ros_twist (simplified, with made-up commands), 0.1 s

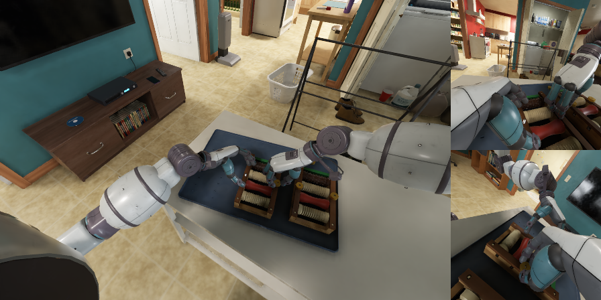R 591 -20 856, 0 -2 -100, -15 99 -2, 13, tips 21 43 152, 35 76 154, 8 75 153. L 584 106 857, 2 -67 -74, -99 7 -9, 78, tips 26 -11 154, 34 -109 155, 10 -109 154. Camera 169 27 1472, 61 23 -76, 36 -93 0

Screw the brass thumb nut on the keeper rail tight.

right_twist: {linear: {x: -0.003, y: -0.001, z: -0.003}, angular: {x: -0.01, y: 0.06, z: -0.90}}
right_gripper: {position: 0.000}
right_thumb: {thumb_x: -0.005, thumb_y: -0.013, thumb_z: 0.001}
right_index: {index_x: 0.000, index_y: 0.000, index_z: 0.000}
right_middle: {middle_x: 0.000, middle_y: 0.000, middle_z: 0.000}
left_twist: {linear: {x: 0.000, y: -0.001, z: 0.000}, angular: {x: 0.00, y: 0.00, z: 0.00}}
left_gripper: {position: 0.082}
left_thumb: {thumb_x: 0.000, thumb_y: 0.000, thumb_z: 0.000}
left_index: {index_x: 0.000, index_y: 0.000, index_z: 0.000}
left_middle: {middle_x: 0.000, middle_y: 0.000, middle_z: 0.000}
